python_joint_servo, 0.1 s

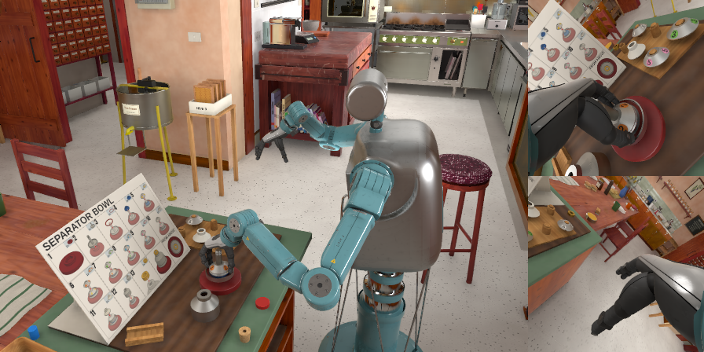R joints 63 43 -34 128 47 -109 52, 486 -220 1011, 0 0 -100, 100 0 0, 96, tips 15 -12 123, 21 106 124, 4 106 125. L joints 27 51 -14 115 47 -76 17, 504 320 872, 0 0 -100, -98 22 0, 62, tips 15 -7 125, 21 -84 126, 4 -84 126. Torso joints 261. Base. Camera 54 1303 1697, 26 -86 -44, -96 -29 -1
right.servo_j([1.093, 0.751, -0.602, 2.235, 0.827, -1.897, 0.907])
right.gripper.move(0.096)
right.move_thumb(0.015, -0.012, 0.123)
right.move_index(0.021, 0.106, 0.124)
right.move_middle(0.004, 0.106, 0.125)
left.servo_j([0.473, 0.886, -0.243, 2.012, 0.822, -1.327, 0.291])
left.gripper.move(0.062)
left.move_thumb(0.015, -0.007, 0.125)
left.move_index(0.021, -0.084, 0.126)
left.move_middle(0.004, -0.084, 0.126)
torso.move(0.261)
base.move(0.000, 0.000, 0.000)

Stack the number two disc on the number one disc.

left.servo_j([0.483, 0.896, -0.231, 2.020, 0.850, -1.335, 0.283])
left.gripper.move(0.068)
left.move_thumb(0.015, -0.004, 0.125)
left.move_index(0.021, -0.089, 0.126)
left.move_middle(0.004, -0.089, 0.126)
